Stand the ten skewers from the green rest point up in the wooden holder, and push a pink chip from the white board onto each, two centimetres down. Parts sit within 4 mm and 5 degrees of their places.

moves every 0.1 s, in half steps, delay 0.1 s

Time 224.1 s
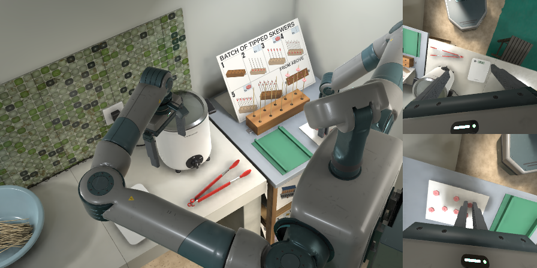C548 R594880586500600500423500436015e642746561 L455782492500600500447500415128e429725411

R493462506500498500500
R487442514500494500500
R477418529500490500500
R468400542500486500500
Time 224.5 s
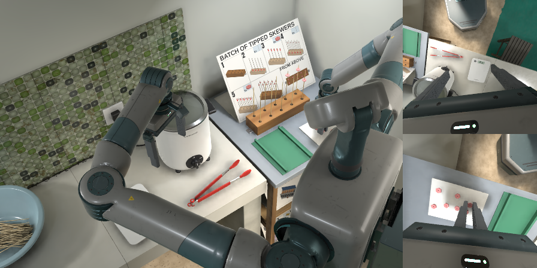C548 R593875588500600500424500435015e642742561 L455782492500600500447500415128e429725411

R459386555502482499500
R456380560502478499500
R453376565502478499500
R452376565501478502500
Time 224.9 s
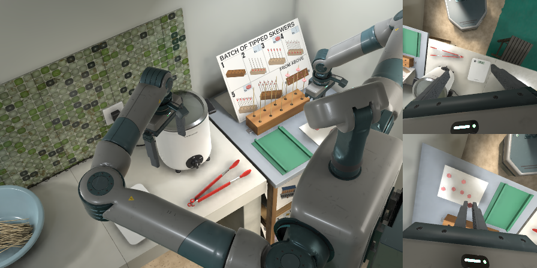C548 R587856597500600501431501428015e642734561 L455782492500600500447500415128e429725411

R448378568501478502500
R444386569500476500500
R439404573500476500500
R435428572500476500500
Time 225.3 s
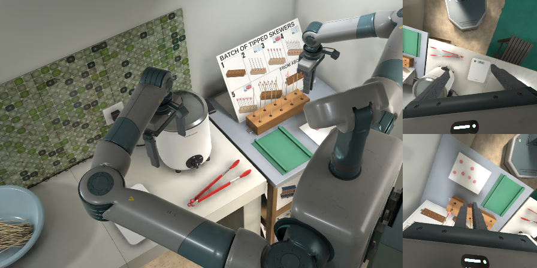C548 R578835609499600501442500419015e641735561 L455782492500600500447500415128e429725411

R439458564500480500500e429620528
R446482552501484498500
R461498533501488498500
R476504517
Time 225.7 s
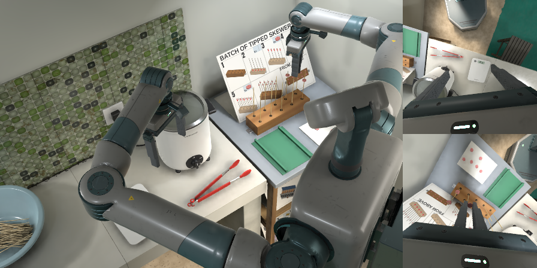C548 R567826621499600499453499412015e632753565 L455782492500600500447500415128e429725411

R489506505
hold
R501500498
hold
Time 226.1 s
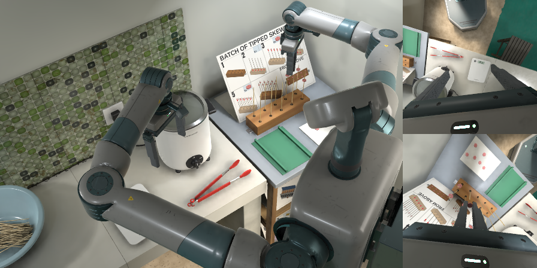C548 R564827623500600500456500410015e628758566 L455782492500600500447500415128e429725411

hold
hold
hold
hold
hold
